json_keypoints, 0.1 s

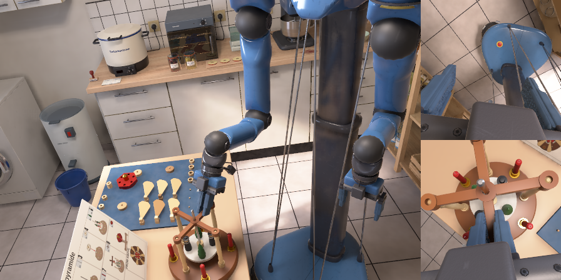R 505 -145 195, 50 2 -87, 4 -100 0, 13. L 220 235 175, 0 0 -100, 0 -100 0, 94. Base. Camera 1005 470 1008, -56 -60 -57, -65 75 -14
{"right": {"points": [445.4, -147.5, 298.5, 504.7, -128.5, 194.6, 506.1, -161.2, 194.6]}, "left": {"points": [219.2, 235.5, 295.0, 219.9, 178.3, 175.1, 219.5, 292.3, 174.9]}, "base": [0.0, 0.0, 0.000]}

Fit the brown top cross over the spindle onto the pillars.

{"right": {"points": [445.4, -147.6, 297.2, 504.5, -123.5, 193.4, 506.4, -166.2, 193.3]}, "left": {"points": [219.7, 235.4, 295.0, 220.3, 178.2, 175.1, 219.9, 292.2, 174.9]}}
